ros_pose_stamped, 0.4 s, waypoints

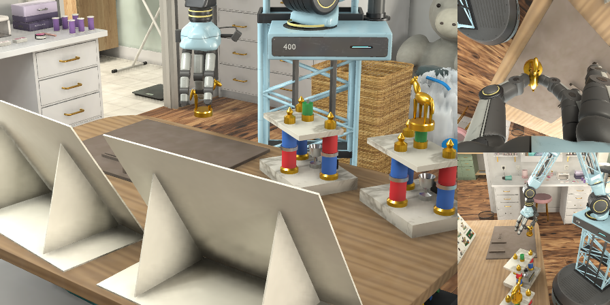R 462 -273 151, 0 0 -100, 100 -2 0, 13, tips 0 -19 175, 30 108 170, 0 17 178, -30 94 177. Camera 2351 1 659, -94 -10 -34, -10 99 -2
pose: {position: {x: 0.4618, y: -0.2729, z: 0.1506}, orientation: {x: 0.713, y: 0.701, z: -0.001, w: 0.002}}
gripper: {position: 0.0127}
thumb: {thumb_x: 0.0000, thumb_y: -0.0189, thumb_z: 0.1751}
index: {index_x: 0.0303, index_y: 0.1082, index_z: 0.1702}
middle: {middle_x: 0.0000, middle_y: 0.0171, middle_z: 0.1778}
ring: {ring_x: -0.0303, ring_y: 0.0941, ring_z: 0.1765}

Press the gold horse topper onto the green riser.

pose: {position: {x: 0.5140, y: -0.2153, z: 0.1823}, orientation: {x: 0.541, y: 0.841, z: 0.007, w: 0.001}}
gripper: {position: 0.0004}
thumb: {thumb_x: 0.0000, thumb_y: 0.0150, thumb_z: 0.1563}
index: {index_x: 0.0303, index_y: 0.1084, index_z: 0.1703}
middle: {middle_x: 0.0000, middle_y: -0.0348, middle_z: 0.1428}
ring: {ring_x: -0.0303, ring_y: 0.0940, ring_z: 0.1766}
